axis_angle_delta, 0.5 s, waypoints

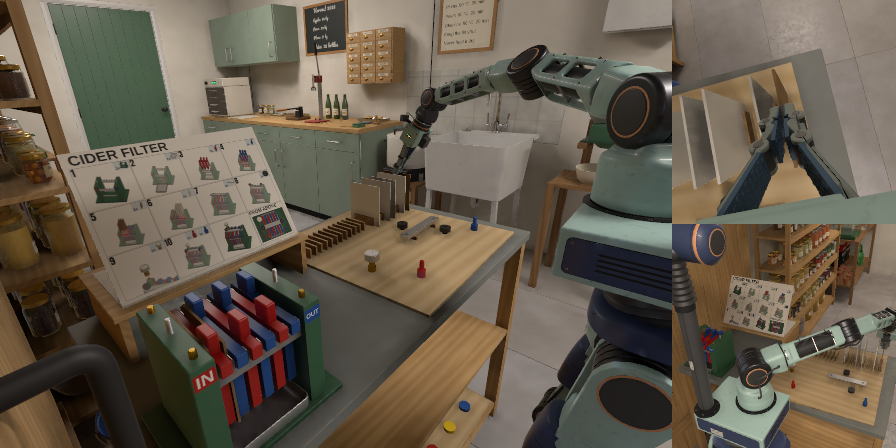R 744 -368 159, 48 2 -88, 3 -100 0, 3. Base. Camera -2 723 486, 65 -66 -38, -72 -69 -4

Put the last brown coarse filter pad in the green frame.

position: -1.3 0.4 15.7; rotation: -0.08 -0.76 -0.64 1.2; gripper: 0.0
